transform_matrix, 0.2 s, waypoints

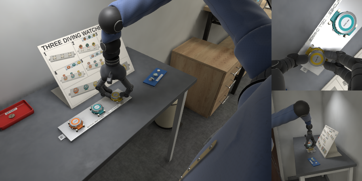R 627 -141 916, 0 0 -100, 84 54 0, 37, tips 0 -31 159, 15 27 160, -15 29 161. Base. Camera 110 281 1511, 51 -56 -65, -74 -68 0
matrix: -0.543 0.840 -0.001 0.627 0.840 0.543 -0.002 -0.141 -0.001 -0.002 -1.000 0.916; gripper: 0.037; thumb: 0.000 -0.031 0.159; index: 0.015 0.027 0.160; middle: -0.015 0.029 0.161
base: 0.000 0.000 0.000

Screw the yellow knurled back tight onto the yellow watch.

matrix: -0.516 0.857 0.000 0.629 0.857 0.516 0.000 -0.142 0.000 0.000 -1.000 0.916; gripper: 0.022; thumb: 0.000 -0.023 0.156; index: 0.015 0.022 0.158; middle: -0.015 0.022 0.158
